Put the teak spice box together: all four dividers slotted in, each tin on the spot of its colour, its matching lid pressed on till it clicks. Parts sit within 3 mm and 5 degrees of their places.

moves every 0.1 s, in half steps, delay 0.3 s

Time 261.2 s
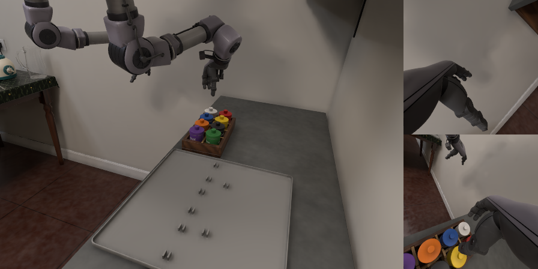C528 R516580487500600501473499596065t515507624i524586625m505586625r489540566l473538559e461536417 L429595571468589533450514414096t515512623i526395624m505394625r484394622l460398603e366536489

hold
hold
hold
hold
hold
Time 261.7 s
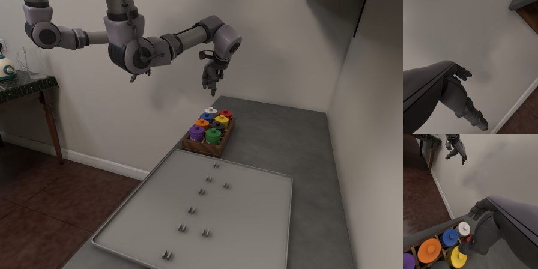C528 R516580487500600501473499596065t515507624i524586625m505586625r489540566l473538559e462536417 L429595571468589533450514414096t515512623i526395624m505394625r484394622l460398603e366536488

done
